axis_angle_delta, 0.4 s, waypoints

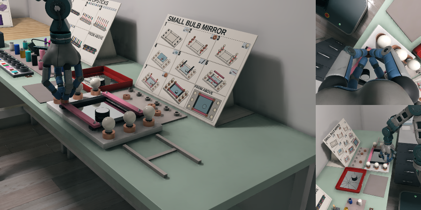R 402 -11 73, 0 0 -100, 99 -14 0, 14, tips 0 -17 158, 17 0 158, 0 16 158, -16 0 157. Camera -69 -1047 501, 58 72 -38, 79 -62 4

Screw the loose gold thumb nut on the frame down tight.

position: 0.0 0.0 0.0; rotation: 0.00 0.00 1.00 54.4; gripper: 1.4; thumb: 0.0 0.0 0.0; index: 0.0 0.0 0.0; middle: 0.0 0.0 0.0; ring: 0.0 0.0 0.0
